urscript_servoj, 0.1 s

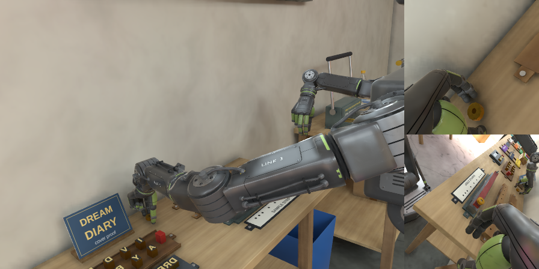R joints 66 59 -53 66 110 -101 -89, 472 -393 155, 0 0 -100, -14 99 0, 40, tips 15 19 125, 23 74 125, 6 75 126, -10 40 66, -21 39 60. L joints 64 30 -63 47 68 -47 -5, 685 270 16, 0 0 -100, -96 28 0, 45, tips 15 -17 124, 24 -77 126, 7 -77 126, -10 -40 66, -21 -39 60. Torso joints 430. Base. Camera -66 756 538, 67 -68 -29, -73 -68 -8
servoj([1.1560, 1.0289, -0.9214, 1.1557, 1.9126, -1.7687, -1.5539]) # right
rq_move(148) # right
set_thumb([0.015, 0.019, 0.125]) # right
set_index([0.023, 0.074, 0.125]) # right
set_middle([0.006, 0.075, 0.126]) # right
set_ring([-0.010, 0.040, 0.066]) # right
set_little([-0.021, 0.039, 0.060]) # right
servoj([1.1182, 0.5246, -1.1075, 0.8209, 1.1857, -0.8138, -0.0819]) # left
rq_move(135) # left
set_thumb([0.015, -0.017, 0.124]) # left
set_index([0.024, -0.077, 0.126]) # left
set_middle([0.007, -0.077, 0.126]) # left
set_ring([-0.010, -0.040, 0.066]) # left
set_little([-0.021, -0.039, 0.060]) # left
set_torso([0.430])
set_base([0.000, 0.000, 0.0000])

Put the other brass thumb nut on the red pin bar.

rq_move(149) # right
set_thumb([0.015, 0.019, 0.124]) # right
set_middle([0.006, 0.074, 0.125]) # right
rq_move(167) # left
set_thumb([0.015, -0.026, 0.124]) # left
set_index([0.024, -0.068, 0.126]) # left
set_middle([0.007, -0.068, 0.126]) # left
set_little([-0.021, -0.039, 0.059]) # left
